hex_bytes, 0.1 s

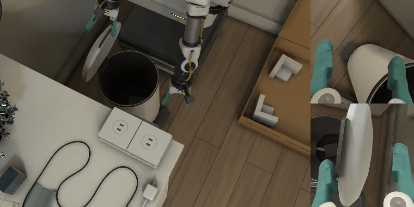R -201 939 619, -35 82 -46, -94 -33 12, 72. L 45 1127 431, -18 90 -40, -98 -18 4, 72. Camera 1546, -2 93 35, 100 2 0

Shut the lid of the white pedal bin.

8037FC7FF8008008000008987077EC7E785F7E400E
